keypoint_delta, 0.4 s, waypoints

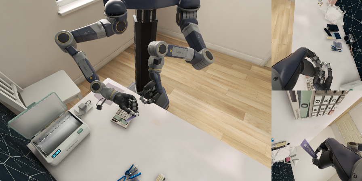R -15 604 359, 57 -15 -81, 70 61 38, 7, tips 14 30 124, 16 60 125, 6 44 65, -10 42 58, -22 41 53. L 29 545 400, -68 62 -39, -73 -52 45, 10, tips 15 -34 124, 24 -58 126, 7 -61 126, -10 -41 63, -21 -40 57. Camera 753, -1 77 64, 100 2 0

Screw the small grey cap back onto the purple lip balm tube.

R480494500548485542532482536t501507498i501494498m500500501r500500500l500500500 L500500500507505496493495504t500496499i500502499m500503498r500500500l500500500
